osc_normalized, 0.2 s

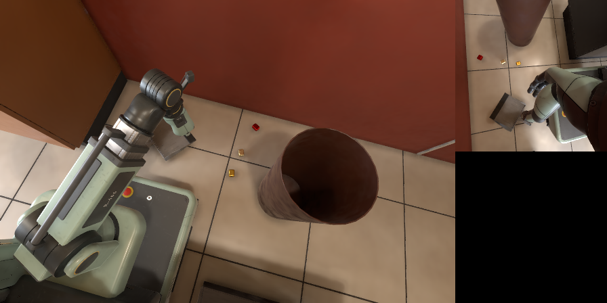R 468 -141 553, 44 45 -78, -47 -63 -62, 44, tips 15 17 125, 24 77 125, 6 76 125, -10 40 66. Camera 168 -349 1196, 33 3 -94, 25 -97 5

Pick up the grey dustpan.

[0.028, 0.204, -0.208, -0.053, 0.148, 0.077, 0.09, 0.000, 0.000, 0.000, 0.000, 0.000, 0.000, 0.000, 0.000, 0.000, 0.000, 0.000, 0.000]
